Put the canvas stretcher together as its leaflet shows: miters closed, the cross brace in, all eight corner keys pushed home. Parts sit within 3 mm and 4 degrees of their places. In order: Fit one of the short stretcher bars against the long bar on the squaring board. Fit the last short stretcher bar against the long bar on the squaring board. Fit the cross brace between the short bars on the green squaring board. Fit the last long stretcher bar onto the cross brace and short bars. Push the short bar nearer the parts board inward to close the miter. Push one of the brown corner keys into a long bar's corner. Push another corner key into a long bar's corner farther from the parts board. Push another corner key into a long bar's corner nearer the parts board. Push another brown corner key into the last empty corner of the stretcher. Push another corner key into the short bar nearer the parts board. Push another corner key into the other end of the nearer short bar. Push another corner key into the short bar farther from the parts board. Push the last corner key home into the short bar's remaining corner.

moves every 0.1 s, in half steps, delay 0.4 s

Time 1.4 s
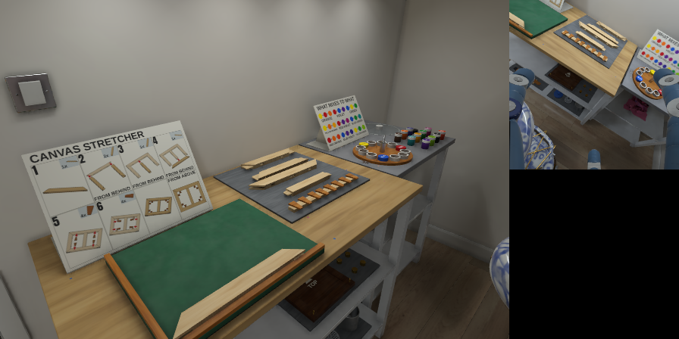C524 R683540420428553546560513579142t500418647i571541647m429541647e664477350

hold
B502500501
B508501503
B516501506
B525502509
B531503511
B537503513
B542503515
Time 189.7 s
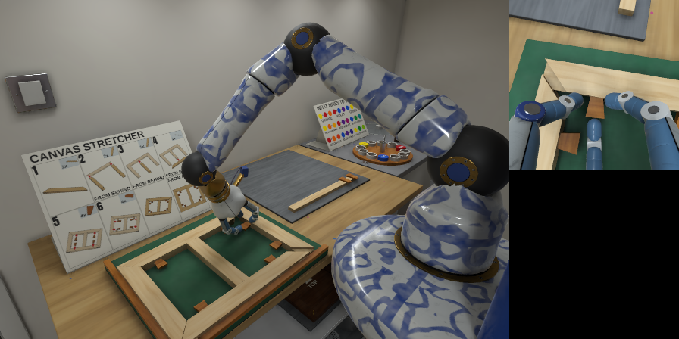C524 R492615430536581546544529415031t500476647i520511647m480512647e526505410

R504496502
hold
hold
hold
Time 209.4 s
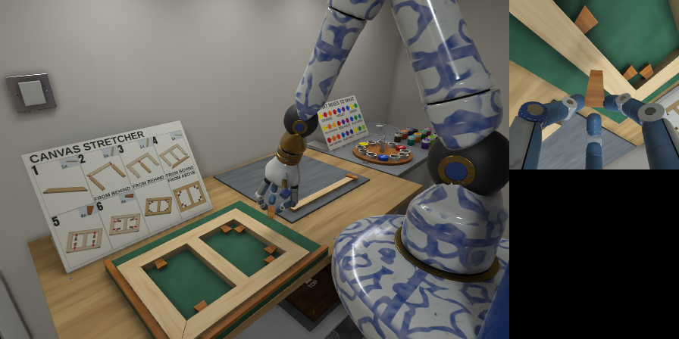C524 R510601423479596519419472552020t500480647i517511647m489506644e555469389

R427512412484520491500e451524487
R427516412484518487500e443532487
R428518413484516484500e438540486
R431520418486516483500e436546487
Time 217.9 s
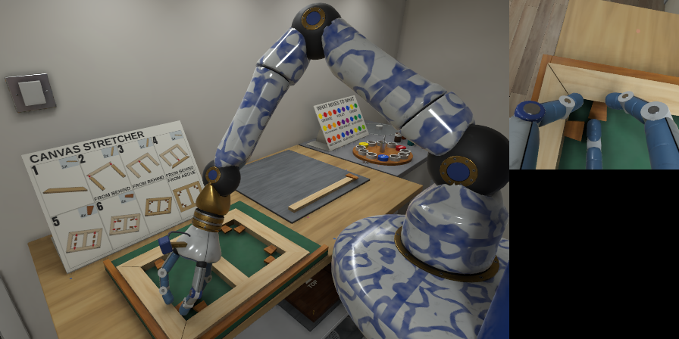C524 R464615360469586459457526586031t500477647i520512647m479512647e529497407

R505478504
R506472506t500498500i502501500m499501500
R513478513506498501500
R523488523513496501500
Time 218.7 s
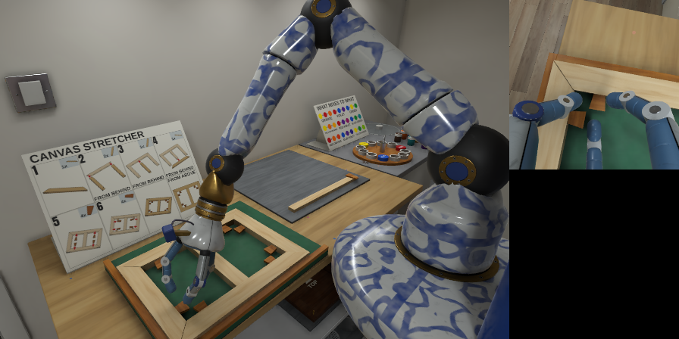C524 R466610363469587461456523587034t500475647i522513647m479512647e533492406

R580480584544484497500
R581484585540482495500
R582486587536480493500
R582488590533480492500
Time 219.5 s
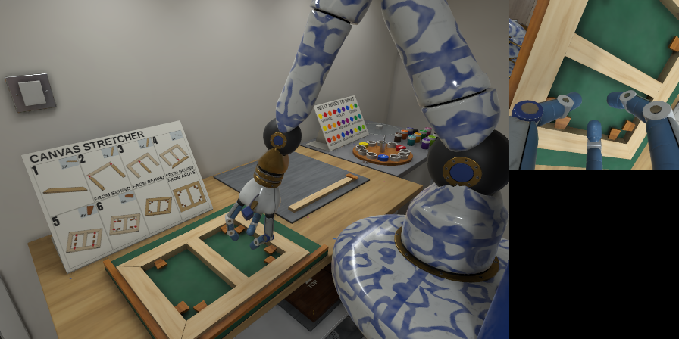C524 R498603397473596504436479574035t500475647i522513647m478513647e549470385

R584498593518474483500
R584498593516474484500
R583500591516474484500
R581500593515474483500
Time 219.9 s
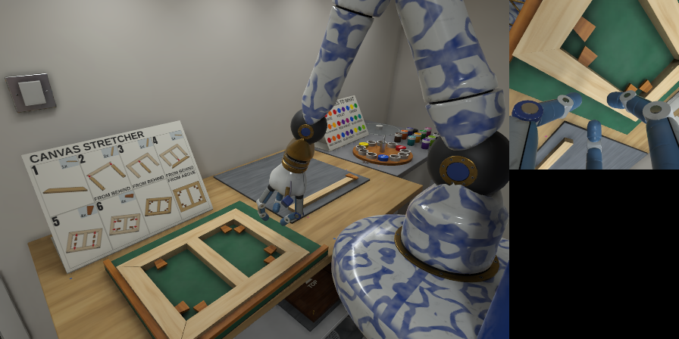C524 R515602417477596516423472557035t500475647i522513647m478513647e556467386

R581498593513474484500
R584500593512474485500
R583502591510476486500
R583504591508476487500
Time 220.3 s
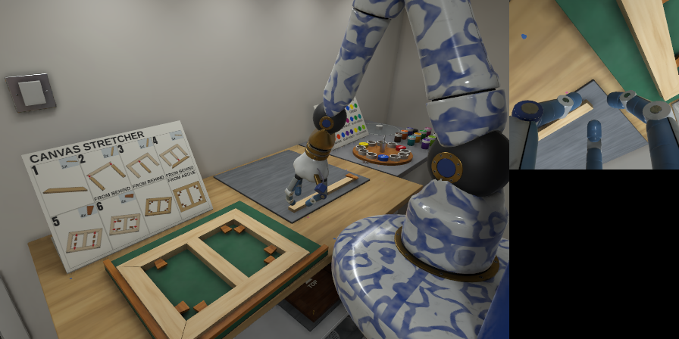C524 R534602437484596523410476537035t500475647i522513647m478513647e564468393

R583506591508476490500
R582508590506478491500
R578512588504480495500
R577514586501480497500
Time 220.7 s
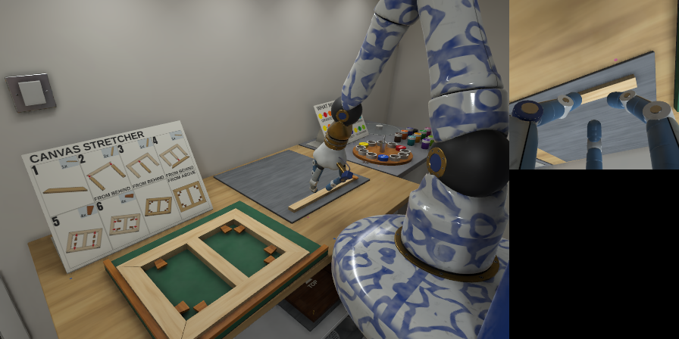C524 R552603456489596526403484517035t500475647i522513647m478513647e577471403

R578516585500482500500
R577518583500482500500
R572518579499482503500
R566516574499484503500
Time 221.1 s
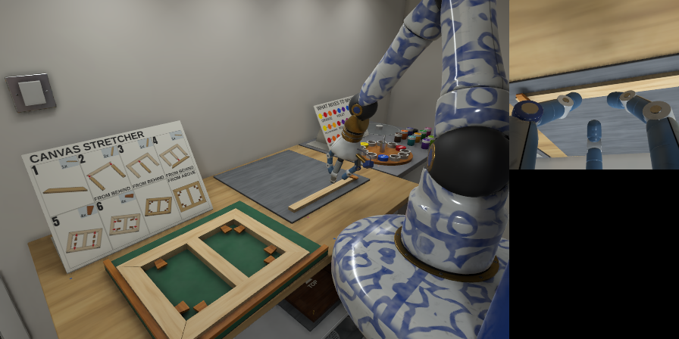C524 R569606475489596526401489500035t500475647i522513647m478513647e597480413

R551514555501488502500e548564514
R531508532500492500500
R516504516
hold
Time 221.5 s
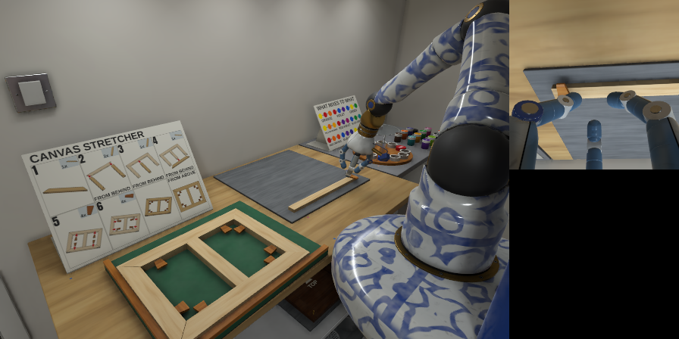C524 R585610493484596522402487486035t500475647i522513647m478513647e618496419

hold
hold
hold
hold
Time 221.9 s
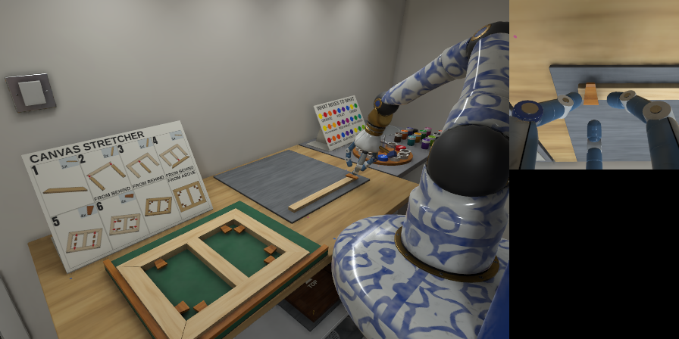C524 R591612499482596520403486481035t500475647i522513647m478513647e625506422

R496516479
R492534462
R493536471
R496528491
R498516501
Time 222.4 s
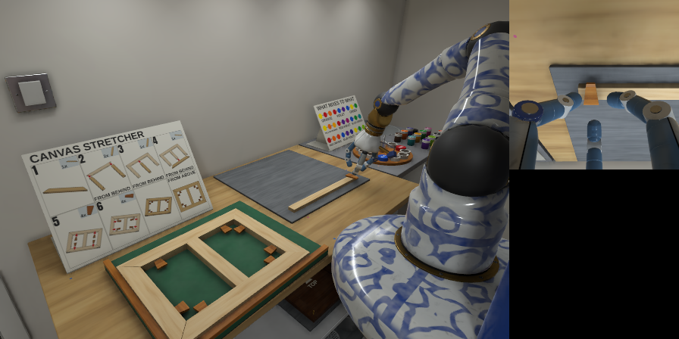C524 R591612499482596520403486481035t500475647i522513647m478513647e625506422

R498506504
R494502506
R491500511
R489500512
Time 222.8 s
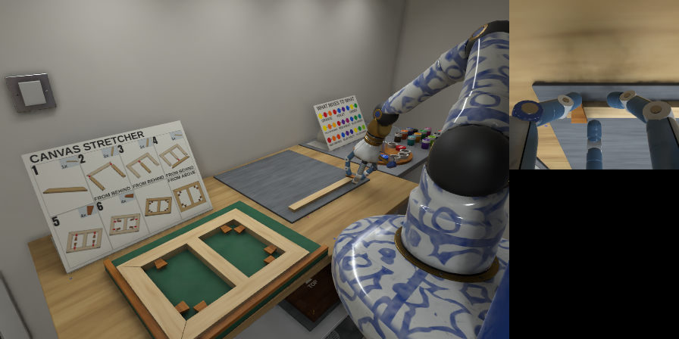C524 R590619494482596521403486481035t500475647i522513647m478513647e625506422

R491500511
hold
R498498501
R501486497
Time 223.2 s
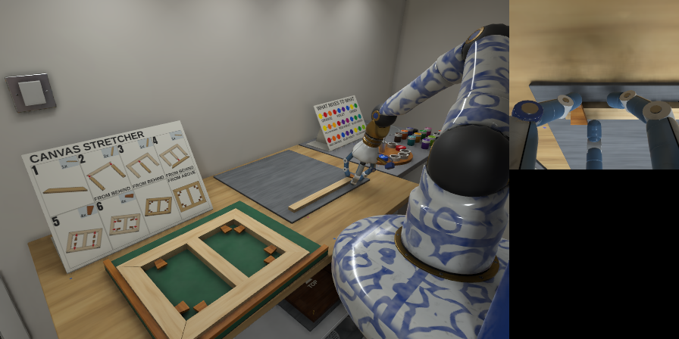C524 R589619495483596520403486481035t500475647i522513647m478513647e624507424

R502478499499500498500
R498482516489500491500
R491492540479500483500
R482502560473500477500
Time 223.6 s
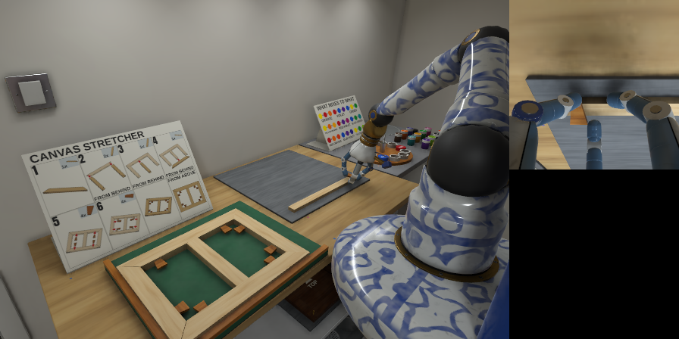C524 R588619497483596520403486481035t500475647i522513647m478513647e623508424

R478508565473500477500
R483506540483502485500
R494502513
hold
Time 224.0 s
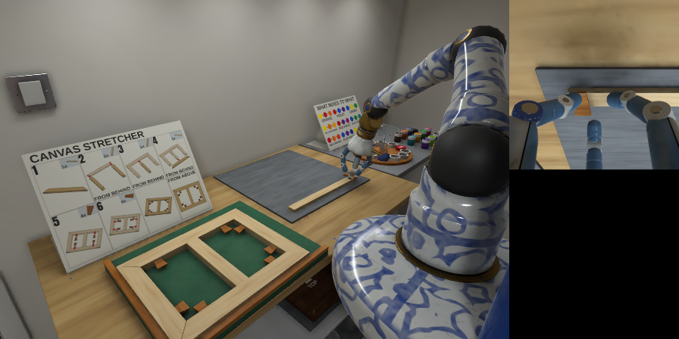C524 R587616500489599513402491482035t500475647i522513647m478513647e618509428

R500500500
hold
R500500500
R499504503
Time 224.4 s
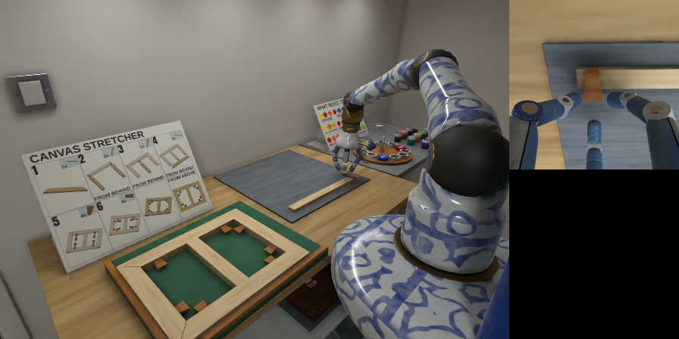C524 R585617509500600499401500483035t500475647i522513647m478513647e605520437

R499508506
R496512505
R498514501
R500510500
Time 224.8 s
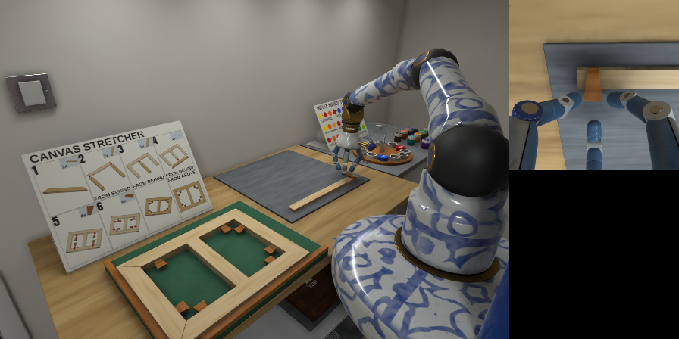C524 R585617508500600500401500483035t500475647i522513647m478513647e605520437

R500506500
R500504500
hold
hold
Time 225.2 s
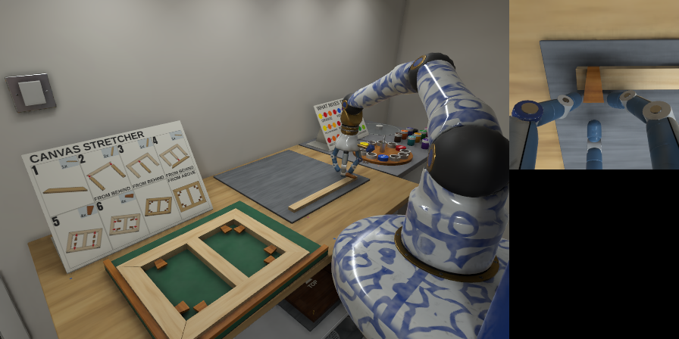C524 R584619509500600500401500483035t500475647i522513647m478513647e604522438

Rt500505500i495497500m505497500
R500498500m509495500
Rt500505500i495497500m504497500
Rt500501500i499499500m505497500
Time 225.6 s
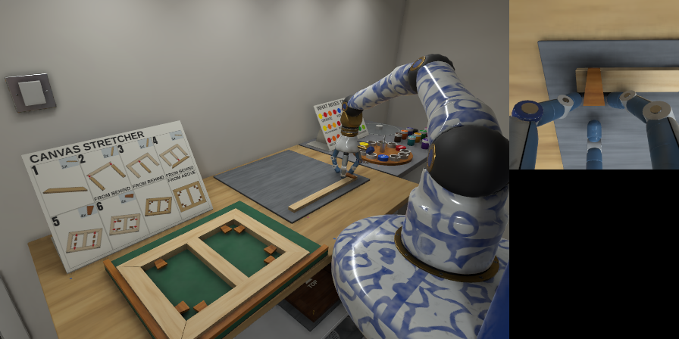C524 R584620509500600500401500483035t500475647i522513647m478513647e604522438

Rt500503499i496497498m502498499
Rt500504498i495496497m503498498
Rt500505498i494495497m503498498
hold
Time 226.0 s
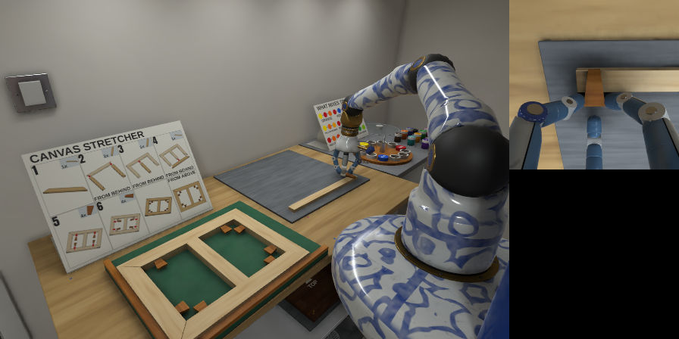C524 R584620509500600500401500483025t500479647i518511648m484509647e604522438

Ri496495498
hold
hold
R498484501
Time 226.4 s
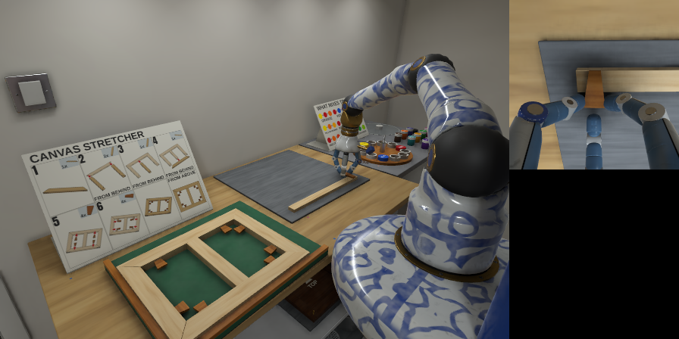C524 R584620509500600500401500483020t500480647i517511647m488507645e604522438

R494468499
R477456484506506501500
R458456463509514503500e512430471
R437460438516522506500i497494499
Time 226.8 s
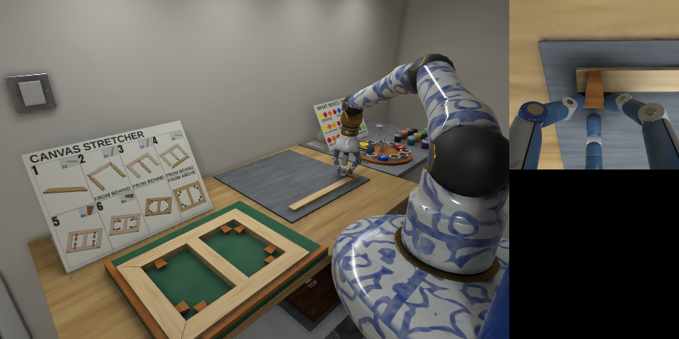C524 R584620509500600500401500483020t500480647i516511647m488506645e604522438

R422466422521528510500
R412472412521532513500
R412476412517532515500
R412478412513534516500
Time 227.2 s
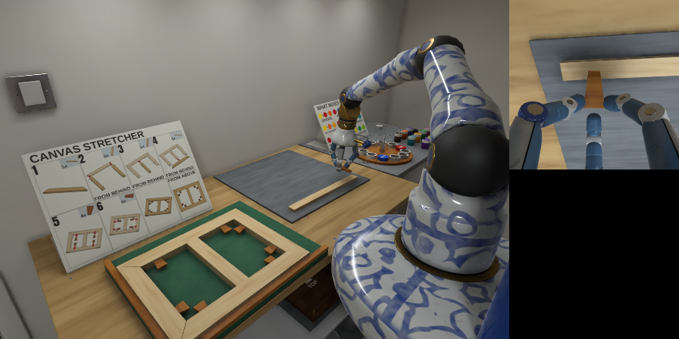C524 R578611504499600506400500490020t500480647i516511647m488506645e605512435

R412482412507534517500
R410488411503534519500e424450455
R411492413499536520500
R412494415492538520500
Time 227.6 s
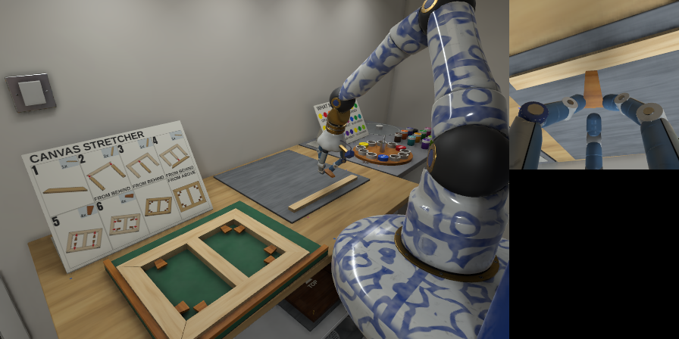C524 R559605487494597523401491514019t500480646i517510647m488506645e597490423

R410496416489538519500
R411498417487538521500
R410500416484538520500
R410500416483538518500
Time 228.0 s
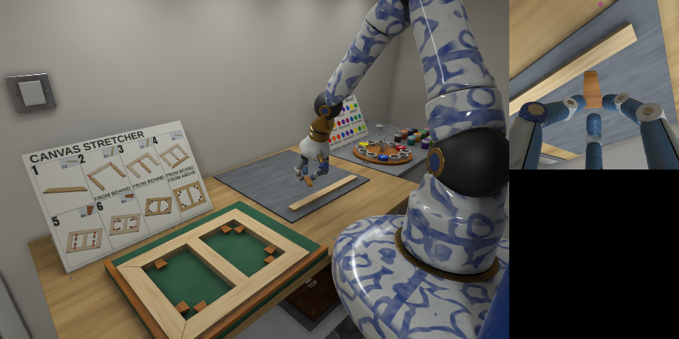C524 R540602468488595529411477539018t500481646i516510647m488506645e579477412

R410502416483540518500
R410502416483540518500
R410500416482538517500
R410502416482536512500
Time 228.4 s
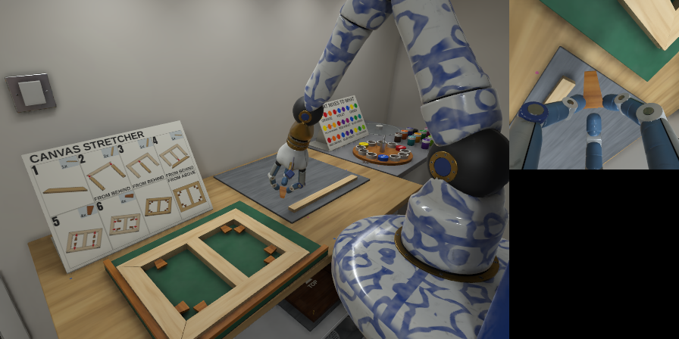C524 R520602450482595525431470565019t500480646i517510647m488506645e564473403

R410504416481536511500
R413508416482534505500e450514476
R413508421481532501500e448520479
R416510424481530496500e444526477
